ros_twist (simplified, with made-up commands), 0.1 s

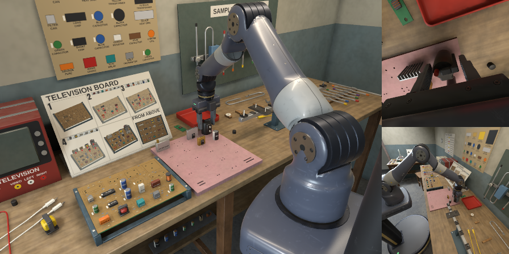R 564 -267 42, 0 0 -100, -28 -96 0, 56. Base. Camera -31 540 564, 57 -67 -47, -78 -63 -4

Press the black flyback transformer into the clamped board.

twist: {linear: {x: 0.000, y: -0.001, z: -0.009}, angular: {x: 0.00, y: 0.00, z: 0.00}}
gripper: {position: 0.016}
cmd_vel: {linear: {x: 0.000, y: 0.000}, angular: {z: 0.00}}
